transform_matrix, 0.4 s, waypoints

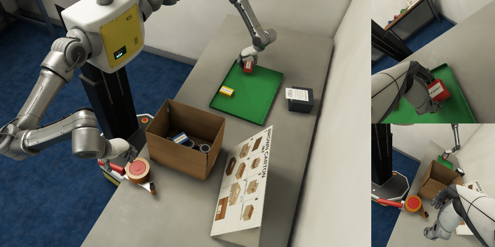R 462 -422 1083, -2 -17 -98, 11 98 -18, 60, tips 12 13 134, 25 89 135, 6 89 136, -11 89 131. L 492 566 836, 18 7 -98, 92 35 19, 46, tips 13 -19 134, 25 -81 135, 7 -81 135, -11 -80 131. Base. Camera 964 -682 1992, -36 48 -80, 81 59 -1
right matrix: -0.994 0.108 -0.021 0.462 0.110 0.979 -0.174 -0.422 0.002 -0.175 -0.985 1.083; gripper: 0.060; thumb: 0.012 0.013 0.134; index: 0.025 0.089 0.135; middle: 0.006 0.089 0.136; ring: -0.011 0.089 0.131
left matrix: -0.352 0.919 0.179 0.492 0.936 0.345 0.070 0.566 0.003 0.192 -0.981 0.836; gripper: 0.046; thumb: 0.013 -0.019 0.134; index: 0.025 -0.081 0.135; middle: 0.007 -0.081 0.135; ring: -0.011 -0.080 0.131
base: 0.000 0.000 0.000

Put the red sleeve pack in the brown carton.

right matrix: -0.994 0.108 -0.020 0.461 0.110 0.979 -0.172 -0.422 0.001 -0.174 -0.985 1.083; thumb: 0.013 0.013 0.134; middle: 0.006 0.090 0.136; ring: -0.011 0.089 0.132
left matrix: -0.352 0.919 0.179 0.507 0.936 0.345 0.069 0.502 0.002 0.192 -0.981 0.907; gripper: 0.032; thumb: 0.014 -0.032 0.132; index: 0.025 -0.074 0.134; middle: 0.007 -0.077 0.134; ring: -0.011 -0.079 0.131
